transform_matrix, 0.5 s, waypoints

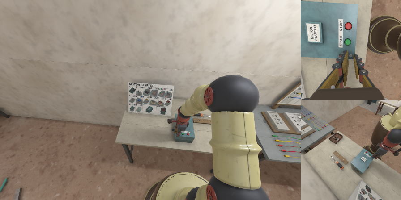R 457 -48 124, 0 0 -100, -100 9 0, 14. Base. Camera 55 186 972, 66 -4 -75, -6 -100 0
matrix: -0.088 -0.996 -0.003 0.457 -0.996 0.088 -0.005 -0.048 0.005 0.003 -1.000 0.124; gripper: 0.014
base: 0.000 0.000 0.000

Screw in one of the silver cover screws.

matrix: 0.905 -0.425 -0.006 0.451 -0.425 -0.905 -0.005 -0.053 -0.003 0.007 -1.000 0.123
